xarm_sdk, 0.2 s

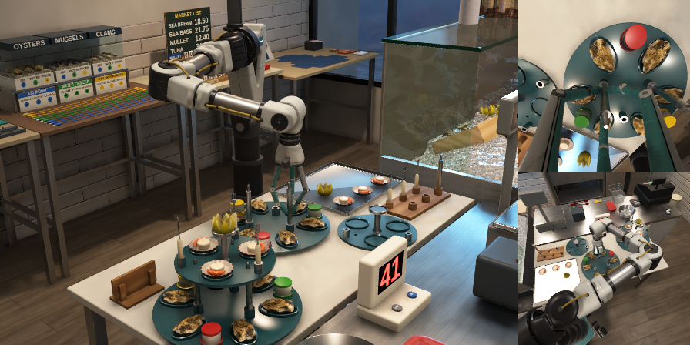R 326 -560 85, 0 0 -100, -92 38 0, 9, tips 0 -10 198, 10 6 199, -10 5 199. Base. Camera 762 -2118 820, -30 88 -36, 95 31 -2
arm.set_servo_cartesian([326.5, -559.7, 85.3, 179.8, -0.1, -112.4])
arm.set_gripper_position(41)
arm.move_thumb(0.0, -9.7, 198.4)
arm.move_index(9.5, 6.1, 198.7)
arm.move_middle(-9.5, 5.4, 198.7)
base.move(0.0, 0.0, 0.0)

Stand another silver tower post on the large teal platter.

arm.set_servo_cartesian([325.7, -559.9, 78.9, 179.7, -0.2, -112.4])
arm.set_gripper_position(0)
arm.move_thumb(0.0, 1.4, 194.3)
arm.move_index(-7.4, -4.9, 190.7)
arm.move_middle(8.3, -4.5, 190.8)
base.move(0.0, 0.1, 0.0)
